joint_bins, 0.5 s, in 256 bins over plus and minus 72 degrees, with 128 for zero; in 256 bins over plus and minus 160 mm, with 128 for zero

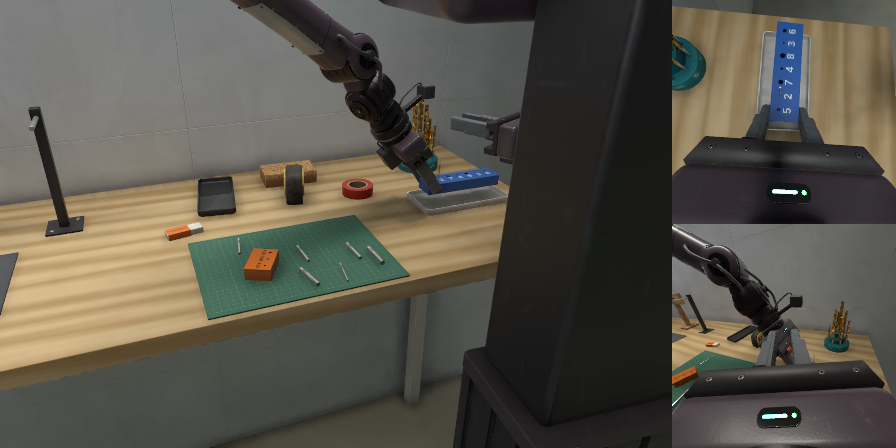R joints 21 57 -108 110 71 6 40, 369 -134 990, 88 47 -3, 47 -88 -1, 20. L joints 66 8 -113 67 -26 4 -119, 464 -124 850, 3 -57 -82, -100 -7 1, 40. Torso joints 871. Base. Camera -388 287 1239, 86 -23 -46, -27 -96 -1

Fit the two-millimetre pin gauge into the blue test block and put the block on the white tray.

128 128 128 128 128 128 128 46 124 125 127 120 131 129 126 69 128 128 128 128
